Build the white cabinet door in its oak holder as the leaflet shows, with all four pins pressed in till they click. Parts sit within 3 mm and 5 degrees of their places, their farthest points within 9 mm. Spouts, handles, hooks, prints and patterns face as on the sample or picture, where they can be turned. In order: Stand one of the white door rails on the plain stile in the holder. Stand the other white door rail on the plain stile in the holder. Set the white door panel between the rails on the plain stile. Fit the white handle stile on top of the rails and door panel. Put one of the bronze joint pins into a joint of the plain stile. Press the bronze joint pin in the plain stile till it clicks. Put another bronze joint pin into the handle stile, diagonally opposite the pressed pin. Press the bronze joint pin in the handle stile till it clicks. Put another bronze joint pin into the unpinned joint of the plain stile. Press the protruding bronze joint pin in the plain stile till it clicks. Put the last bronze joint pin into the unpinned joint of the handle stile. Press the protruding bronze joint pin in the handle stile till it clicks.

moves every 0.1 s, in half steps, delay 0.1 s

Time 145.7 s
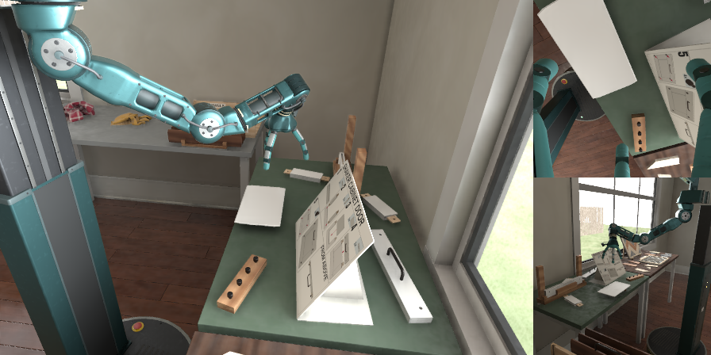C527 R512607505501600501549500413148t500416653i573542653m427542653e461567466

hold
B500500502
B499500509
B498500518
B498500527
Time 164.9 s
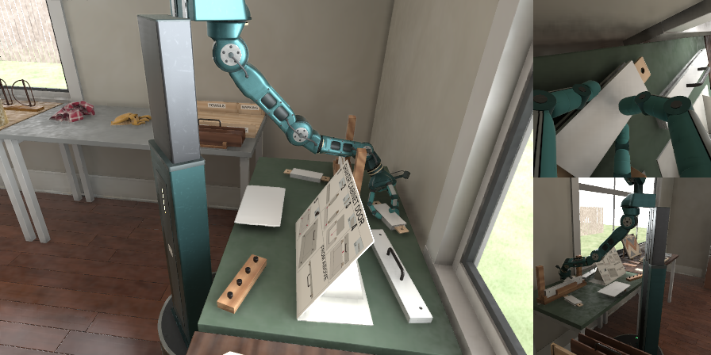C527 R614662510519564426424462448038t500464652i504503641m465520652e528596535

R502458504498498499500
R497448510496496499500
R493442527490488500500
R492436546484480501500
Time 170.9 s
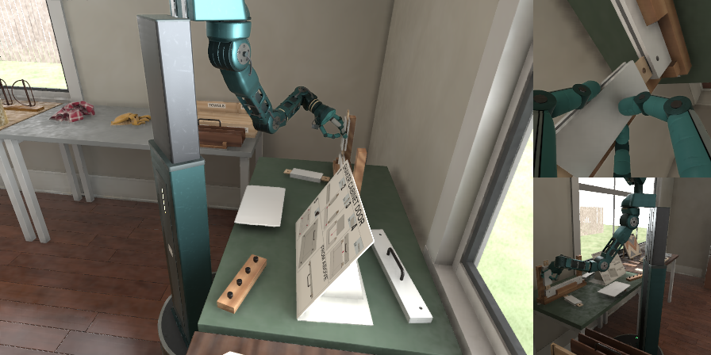C527 R581626604567574492473534590038t500464652i504502641m465520652e501600570

R503516500m539484483
R502520501m539485483
R502518501m539485483
R502518501m539485483
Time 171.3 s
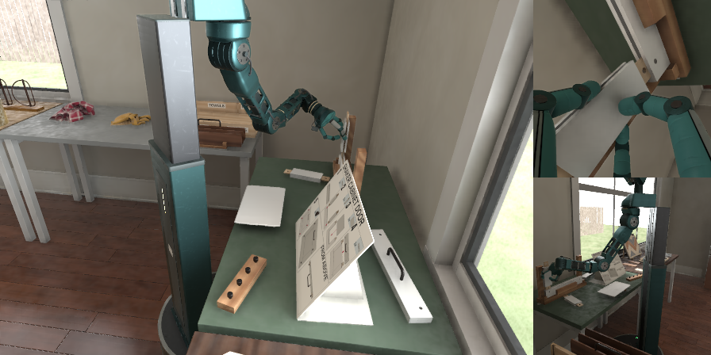C527 R581628604567574492473534590038t500464652i504502641m465520652e501600570

R500516500m539485483
R501516498m539485483
R502518501m539485483
R500518500m539485483
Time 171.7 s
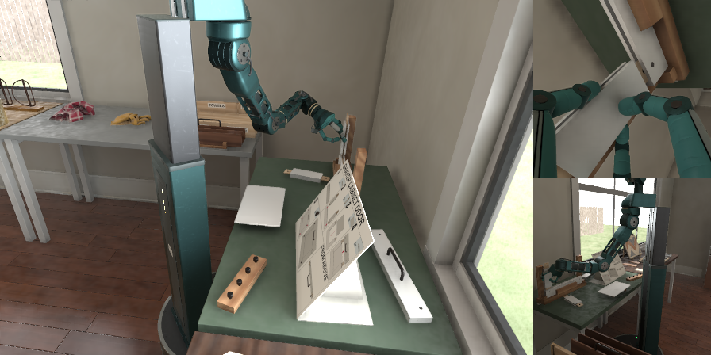C527 R581631603567574492473534590038t500464652i504502641m465520652e501601570

R500516500m539485483
R500516500m539485483
R500516500t499527491m539485483
R500518500t499527491m539485483
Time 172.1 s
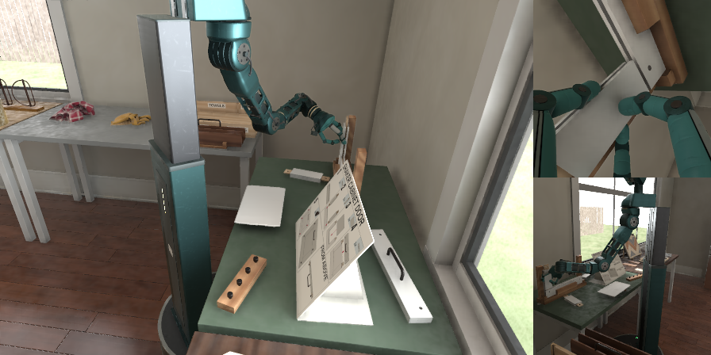C527 R581633604567574492473534590038t500464652i504502641m465520652e501601570

R500518500m539485483
R500518500t499527490m539485482
R500522500t499527490m539486483
R500526500t499527490m539486483
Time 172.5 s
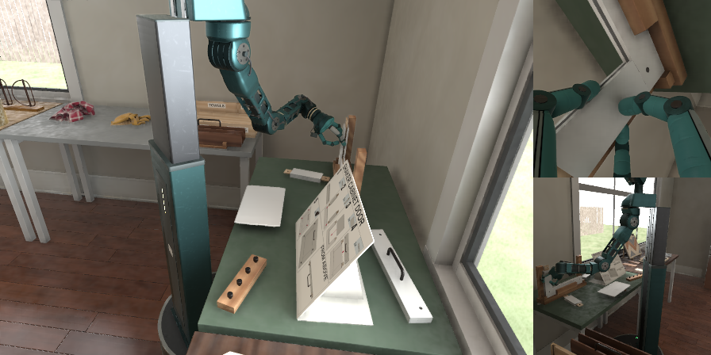C527 R581634604568573492474534590038t500463652i504502641m465520652e501601570

R498528499t499527490m539486483
R502502501499500502500t500528489m535480484
R502500501499500504500
hold
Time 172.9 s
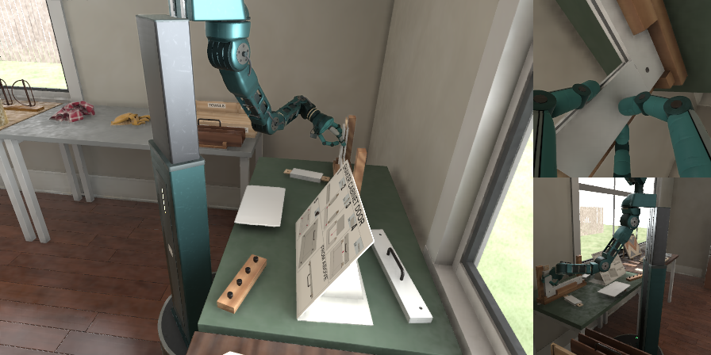C527 R581634604568573492474534591038t500463652i504502641m465520652e500601570

hold
hold
R501504498
Rt500515495m524486492
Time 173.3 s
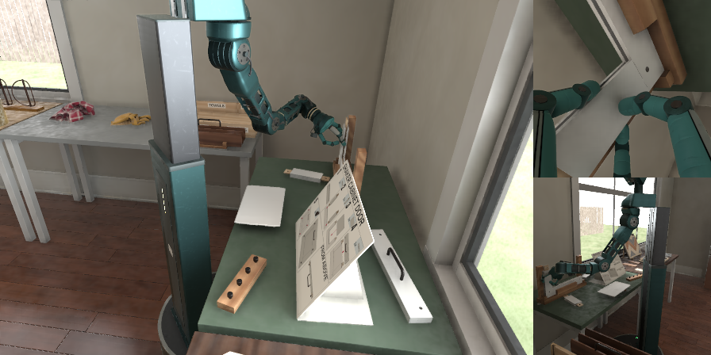C527 R581634604568573493474533591038t500463652i504502641m465520652e501601570

R498504499498498503500t500482500m488507500
Rt500481499
Rt500480499m487508500
R501500498t500494500m494504500
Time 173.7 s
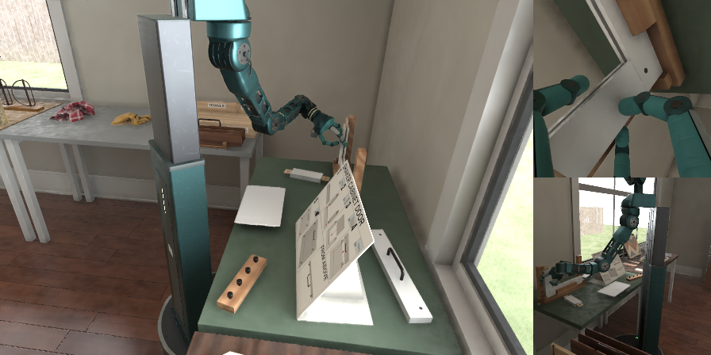C527 R581635604567574492473534590055t500447652i504502641m457525652e500601569

Rt500505501m501499501
Rt500508501m505497501
Rt500506501m509495501
Rt500503500m507496500
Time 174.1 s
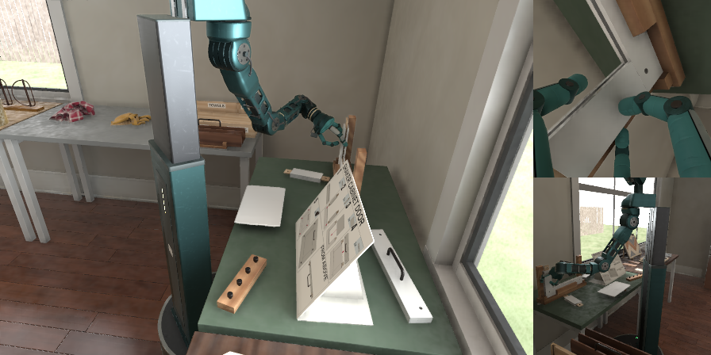C527 R581635604567574492473534590053t500449652i504502641m458525653e500601569

Rm501499500
Rt500501500m497502500
hold
hold
R492492501t500502500i533519512m501500500
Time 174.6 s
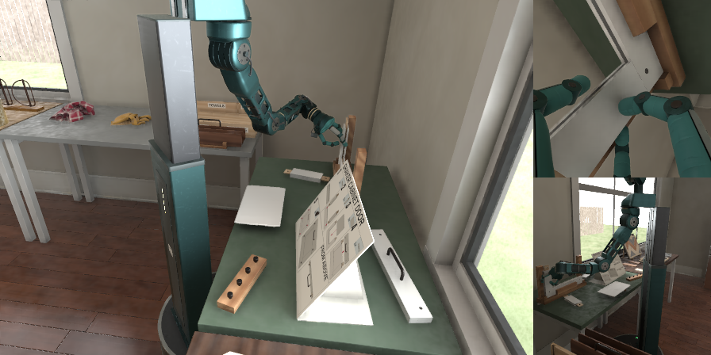C527 R581635604567574492473534590050t500452653i504502641m459524653e500601569

R484482501t500497500i539522512m496502500
R474472501t500491500i539523508m491505500
R468466504503502500500t500490500i523513501m491505500
R463476503508504499500t500493500
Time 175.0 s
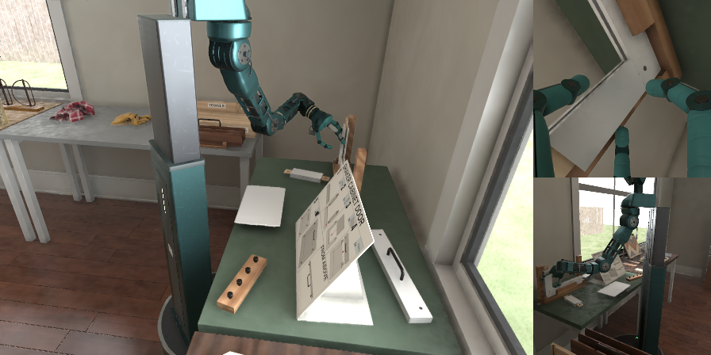C527 R578631604567574492473534590082t500449653i539522653m456526653e499602569

R466492500516504499500
R469510495527508497500
R472524495537512497500
R476536493544518497500
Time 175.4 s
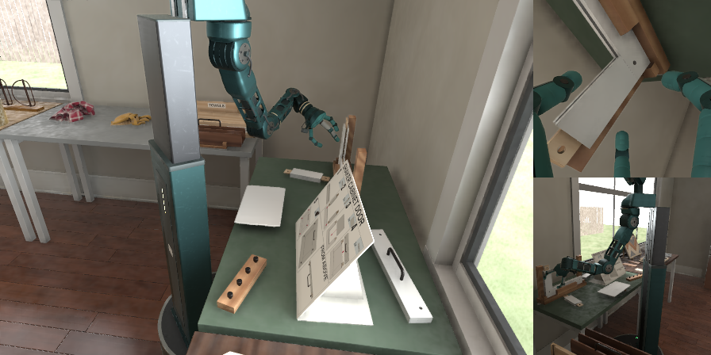C527 R570629604568574499477523595099t500442653i550529652m450529653e494605566

R480540491547522496500
R483538490548526497500
R484534491549528500500
R487528494549528500500
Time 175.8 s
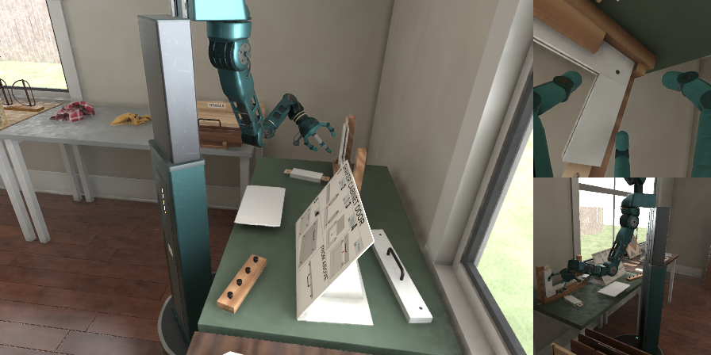C527 R566637603571569513492490599099t500442653i550529652m450529653e490610558

R489522495548530502500
R491514499547534504500
R494510501545534505500
R496510499544536507500
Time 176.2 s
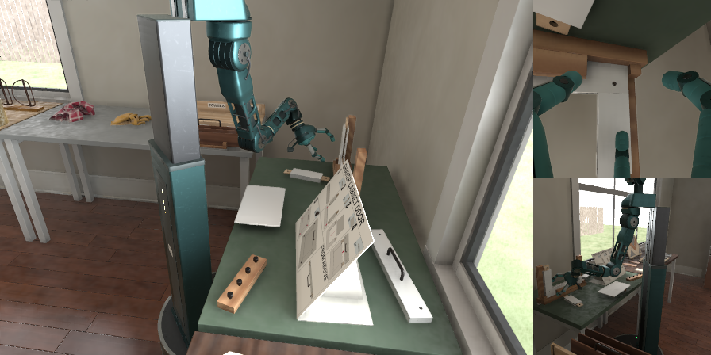C527 R563642602574564520515455588099t500442653i550529652m450529653e488612552

R497508498543538508500
R497504500540538509500
R497504500539538511500
R497504498537540514500
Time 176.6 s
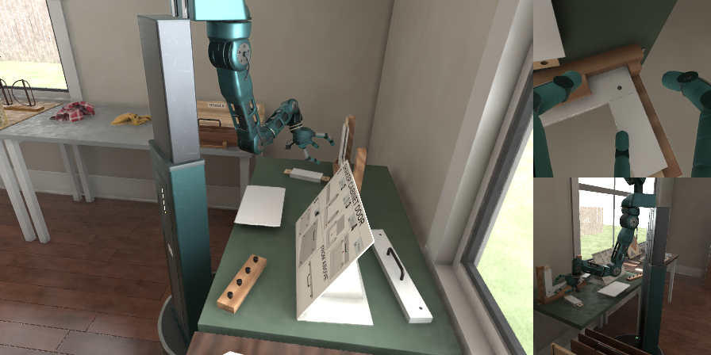C527 R562643602577561519539432562099t500442653i550529652m450529653e488613550

R495504497536542515500
R493504495534542517500
R492506494533542519500
R490506493529542521500
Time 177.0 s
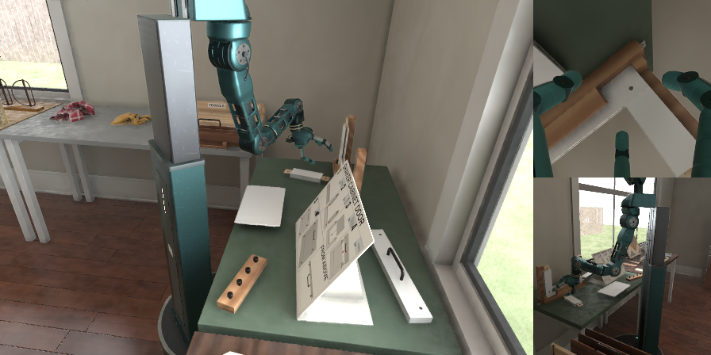C527 R561645601575565512561425527099t500442653i550529652m450529653e489613549

R490506493527544524500
R489508492526544526500
R489508492525544527500
R489508492524542529500
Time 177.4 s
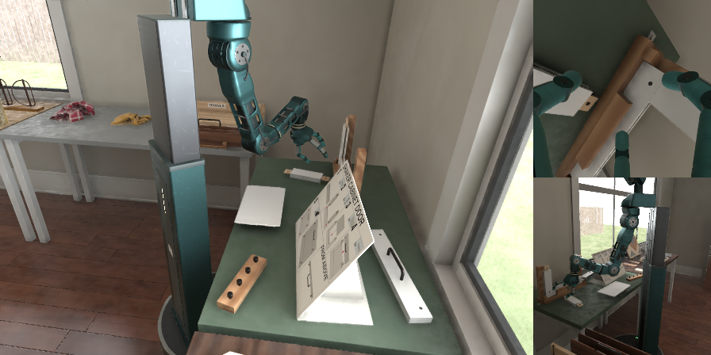C527 R558646600565575504575435489099t500442653i550529652m450529653e492612549

R487506491521542532500
R487504491517542534500
R489502492516540536500
R487502491516538536500
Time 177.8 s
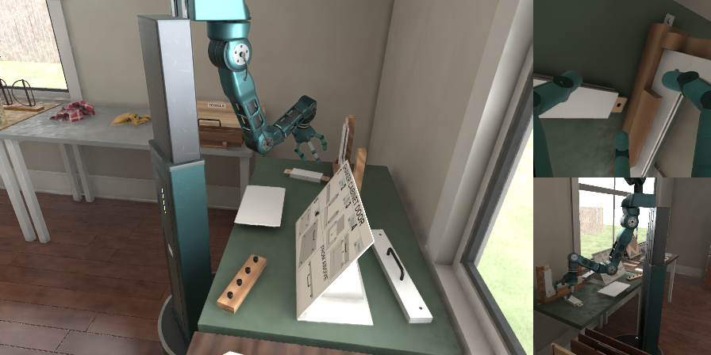C527 R555648598544590499578461451099t500442653i550529652m450529653e497611549

R488502489513536536500
R488502489512532535500
R488506489509528533500
R489512487505522531500
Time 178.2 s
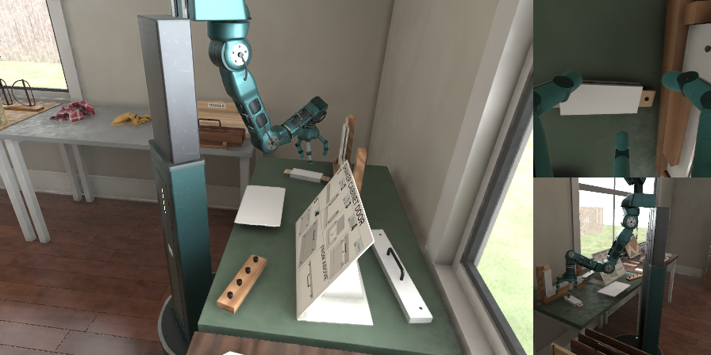C527 R551649596518598500570488429099t500442653i550529652m450529653e502610547

R488518486503516527500
R488530486500508517500
R491538489497502510500
R495534494
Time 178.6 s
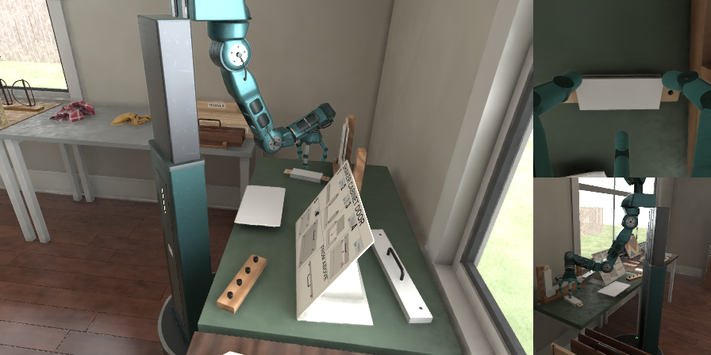C527 R548654593501600501563500422099t500442653i550529652m450529653e503610546

R498522499
R500512500
R500504500
hold
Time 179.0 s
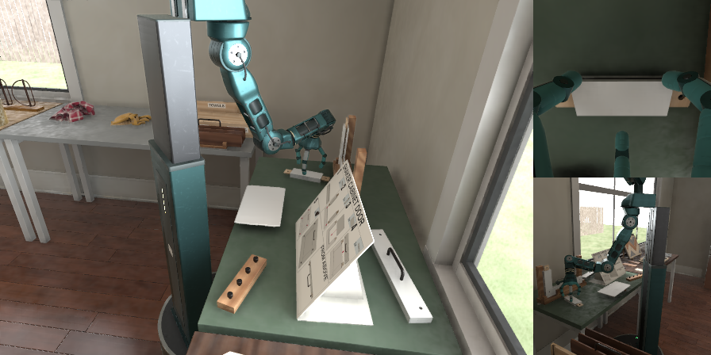C527 R548658592500600500563500422099t500442653i550529652m450529653e503610545

hold
R500508500
R499518502
R499528502
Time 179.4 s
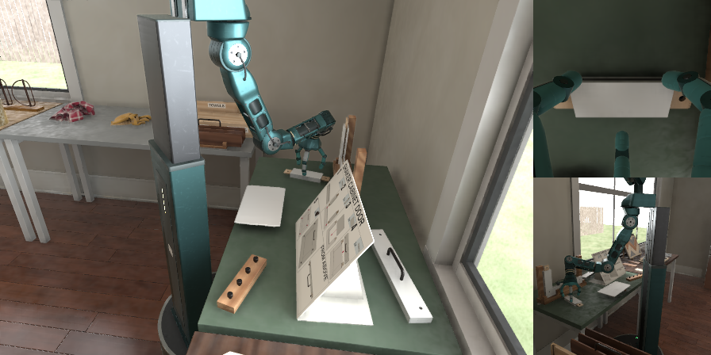C527 R548660592500600500563500423099t500442653i550529652m450529653e502610545

R500534500
R498528499
R500520500
R500510500
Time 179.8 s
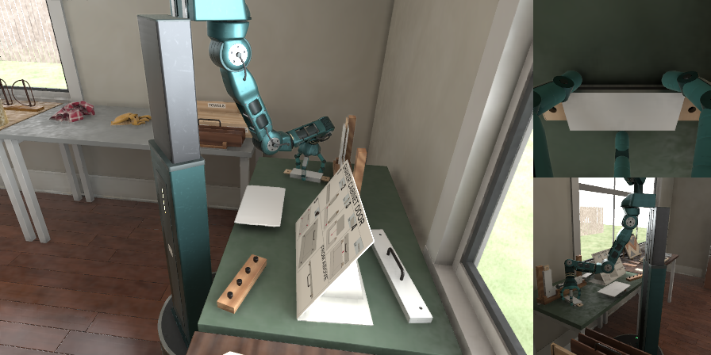C527 R547666592500600500563500423099t500442653i550529652m450529653e502610545

hold
hold
Rt500521500i486492500m515492500
hold
Rt500520499i487493500m513492499
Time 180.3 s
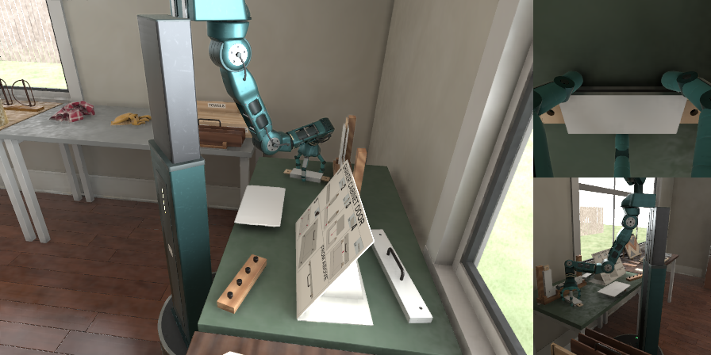C527 R547666592500600500563500423092t500447653i547527653m453527653e502610545

Rt500517498i489493500m511493498
Rt500520497i488493500m515491498
Rt500521496i488493499
Rt500522493i487492497
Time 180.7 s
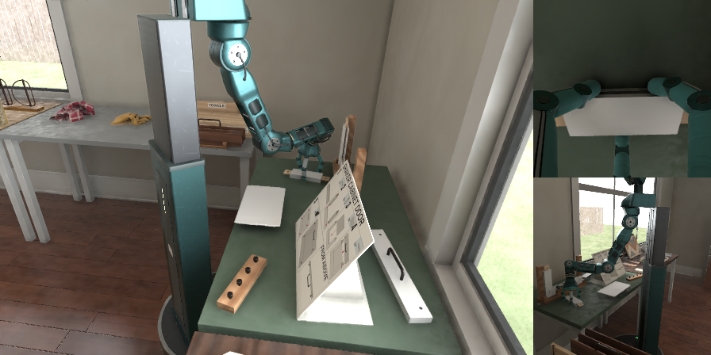C527 R547666592500600500563500423067t500465653i535520653m457525653e502610545

Ri486492496m518490497
Rt500516493i487493496
hold
hold
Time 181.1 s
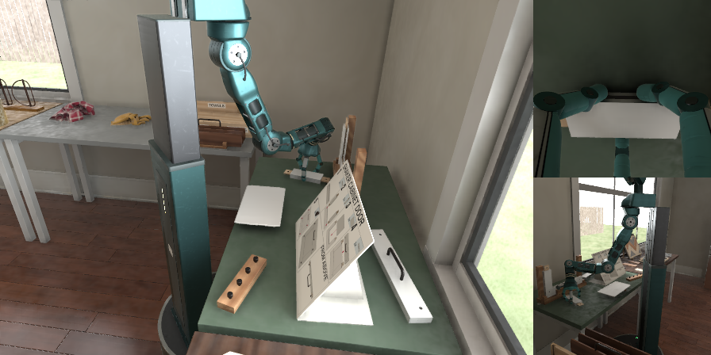C527 R547666592500600500563500423056t500473652i523513651m453527654e502610545

R500492500t500491502i508505502
R500480500t500485503i513508503
R500464500t500482503i514508503
R499452502501502498500t500487501i512507501
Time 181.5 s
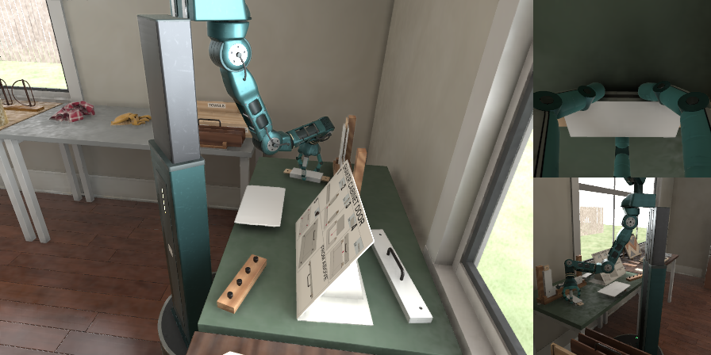C527 R547665592500600500563500423063t500465653i529517653m455526654e502610545

R495448507502500497500t500498499i504503499
R488452514505498493500t500512498i496498498
R475462521508496489500
R464472526509492484500
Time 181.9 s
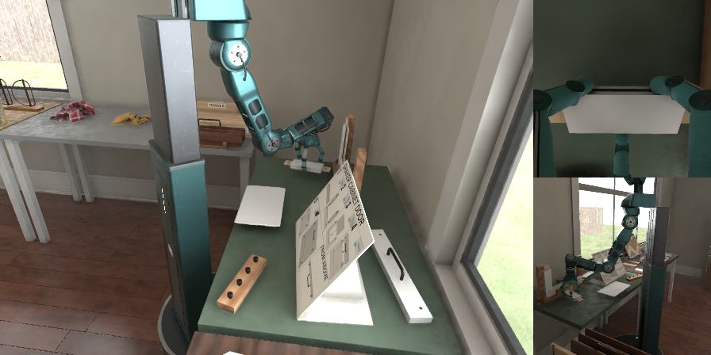C527 R546653595504600503564500423073t500457654i538522653m460523654e499611545

R456474530512490479500t500509499i496498499
R454474534516488474500t500508499i498499499
R456474535517486473500t500507499
R459472534517486473500i499500499
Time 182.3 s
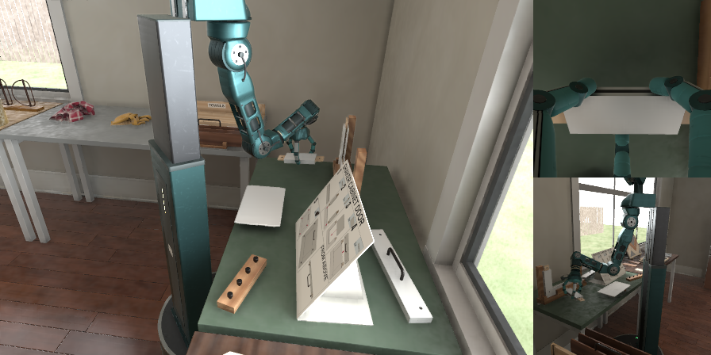C527 R538648601518598512568496427072t500458654i538522653m459524654e491614543

R458472532517486473500i499500499m515492497
R458474532515484472500t500506499i499500499m515492497
R460476528517486473500
R463478525515488476500
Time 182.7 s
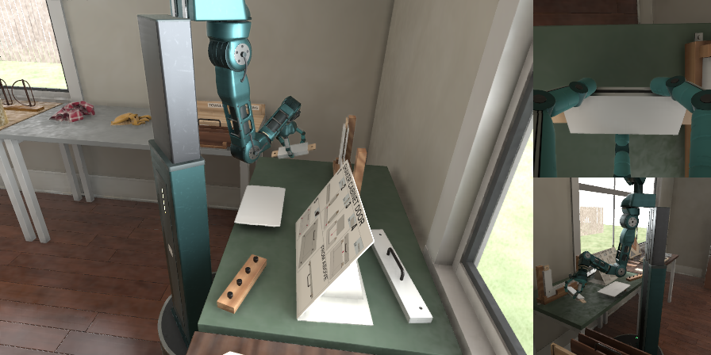C527 R530642608536590526575489434072t500458654i538522652m459524654e481616538

R468480521512488479500
R473482520512490484500
R480486515509492487500
R485486511508494489500
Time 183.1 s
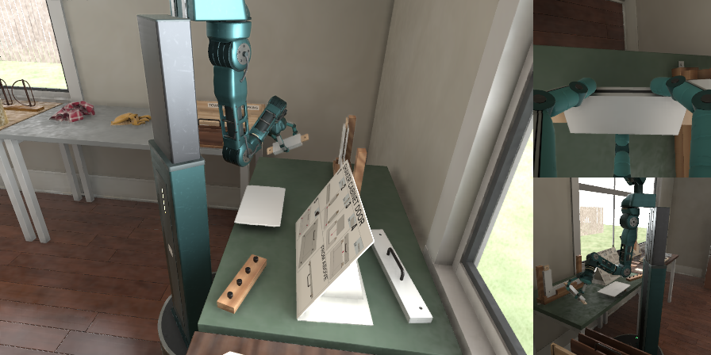C527 R523638614547580538578483439072t500458654i538522652m459524654e475617533

R487490508506496492500
R491492506503496495500
hold
hold
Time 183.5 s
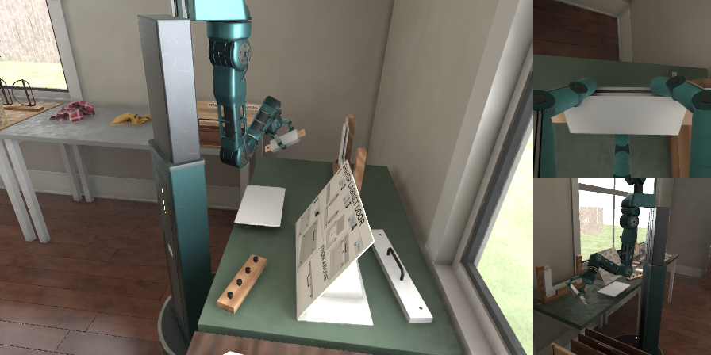C527 R520635616551575543579480441072t500458654i538522652m459524654e474618530

R500500500500500500500
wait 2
R500492500e498490499
R500476500e498476499
R500460500e500462500
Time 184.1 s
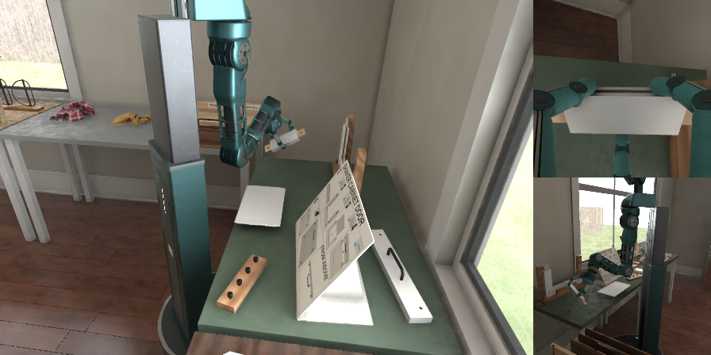C527 R520634616551575543579480442072t500458654i538522652m459524654e474615530

R500448500e500458503
R500448500e502456504
R500450500e502458501
R500454500e500458500
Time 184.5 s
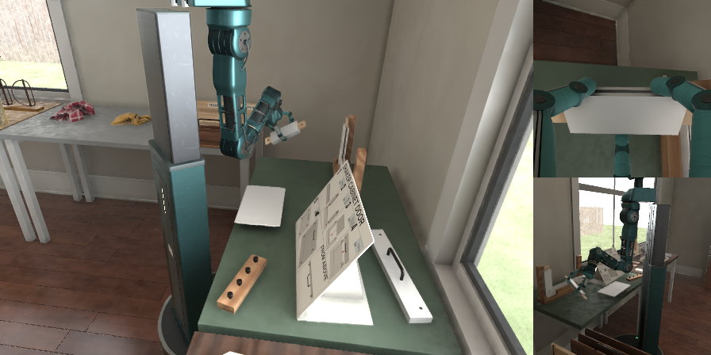C527 R520623616551575543579480442072t500458654i538522652m459524654e474606531

R500458500e498458499
R500460500e500458497
R500466500e496458495
R500480497e496470492
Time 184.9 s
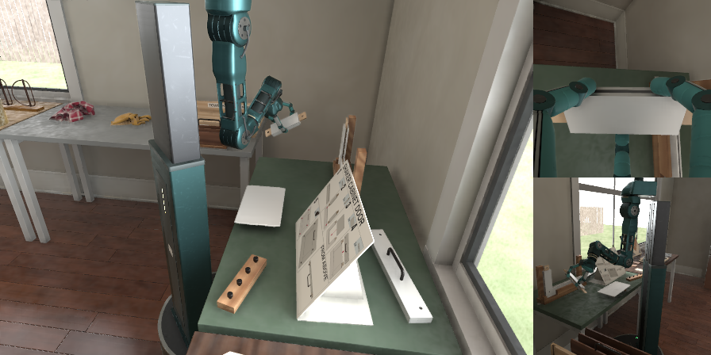C527 R520615616551575543579480442072t500458654i538522652m459524654e474599531

hold
R500500500
hold
hold
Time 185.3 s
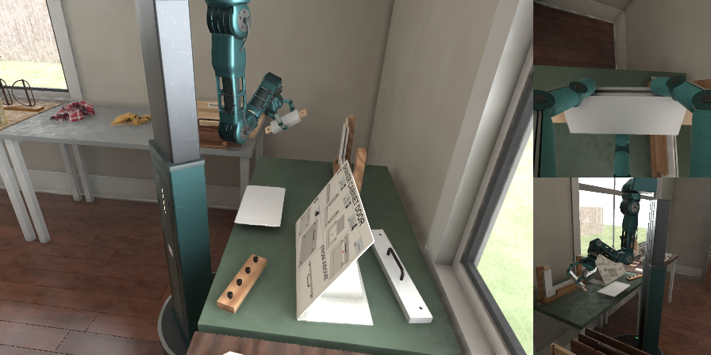C527 R520613616551575543579480442072t500458654i538522652m459524654e474595530

hold
B495500497
B484500488
B469501476
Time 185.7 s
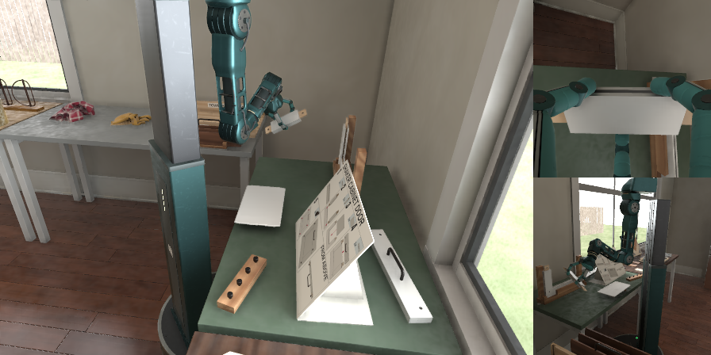C527 R520613616551575543578480441072t500458654i538522652m459524654e471595529

B455501466
R491494491 B446502462
B443502459
B445502459
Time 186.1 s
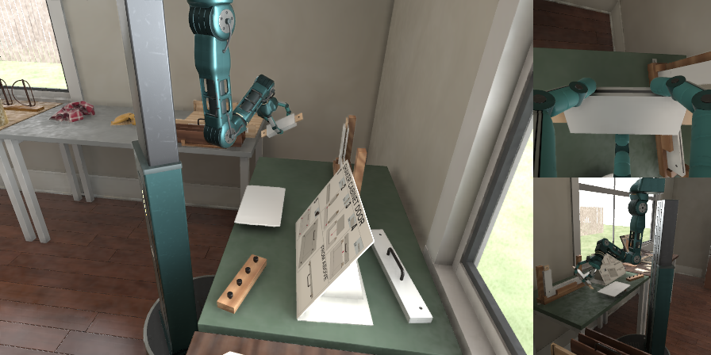C527 R514613601554575538573480435072t500458654i538522652m459524654e459595520

B451502465
B462501472
B477501484
R503502502 B492500492
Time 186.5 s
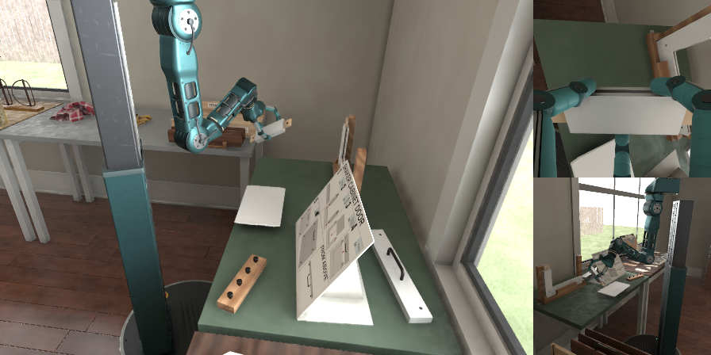C527 R502612583559574532565480427072t500458654i538522652m459524654e439595509

R505502503 B502500489
B508500475
R507502500 B512500457
B515499443
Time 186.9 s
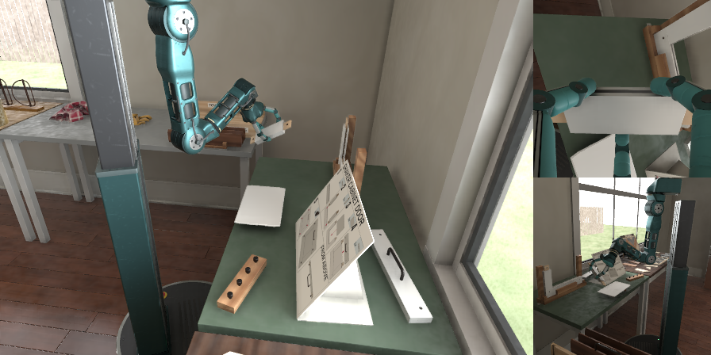C527 R508613580560575529561480423072t500458654i538522652m459524654e441595508

R501498496 B517499435
B518499431
B518499430
B517499433
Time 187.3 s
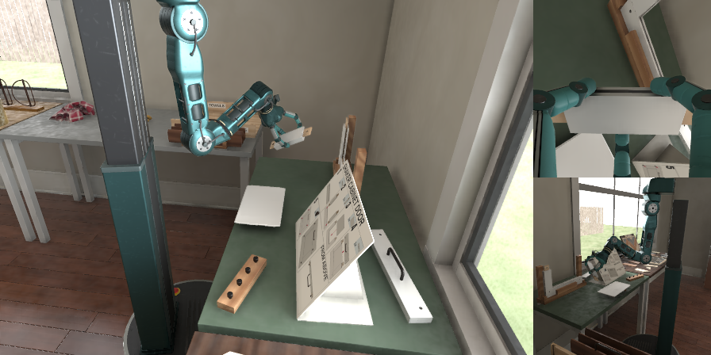C527 R526613564564575518547480414072t500458654i538522652m459524654e448595506

B515499441
B513499452
B509500466
R496498502 B505500483
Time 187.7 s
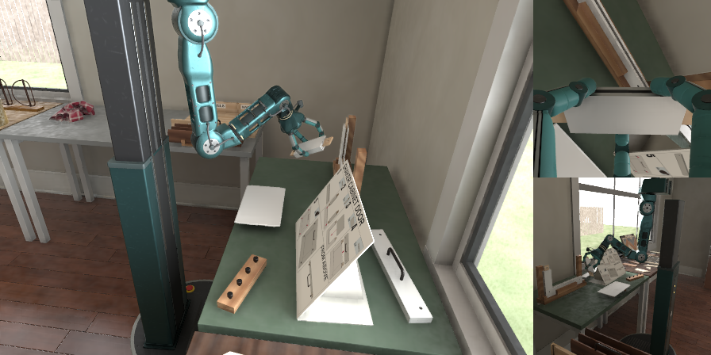C527 R543613545566575506531480407072t500458654i538522652m459524654e455595502

hold
hold
hold
hold
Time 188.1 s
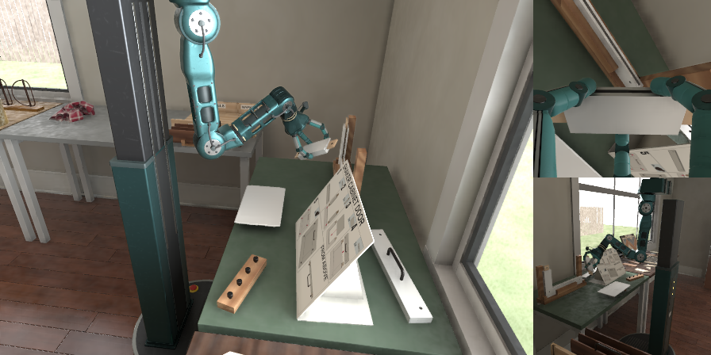C527 R545613542566575504528480406072t500458654i538522652m459524654e456595501

hold
hold
R503502500495500497500
R507504500491500491500
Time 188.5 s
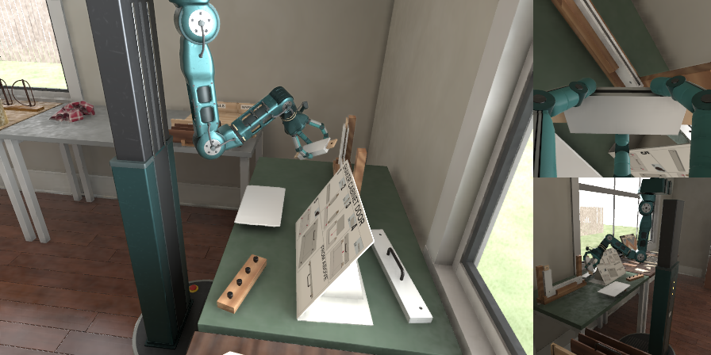C527 R545613542566575504528480406072t500458654i538522652m459524654e456595501

R511508498484498484500
R518510496476496478500
R522514493469496471500
R525516493465496466500
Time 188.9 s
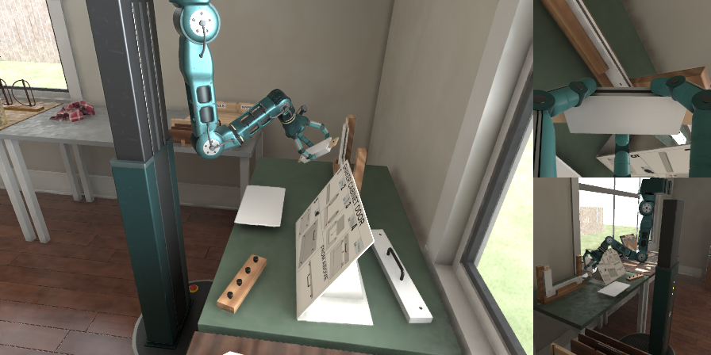C527 R548614541574567497527466410072t500458654i538522652m459524654e455595501

R526518491461496462500
R526518491457496460500
R529518491458494458500
R529518491462494461500
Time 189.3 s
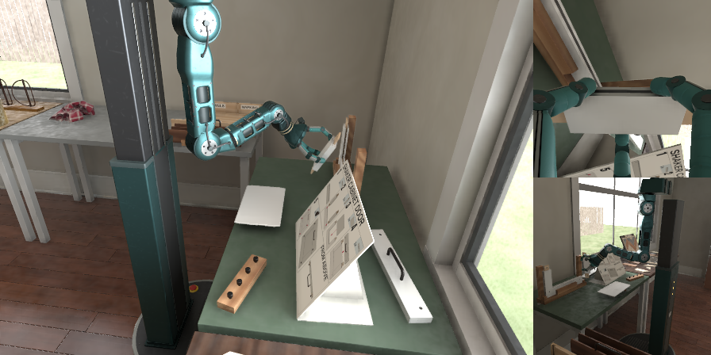C527 R554618539589542483516436425072t500458654i538522652m459524654e452595499

R527518490465494466500
R526516487470494469500
R534514487476494475500
R541510487481494482500
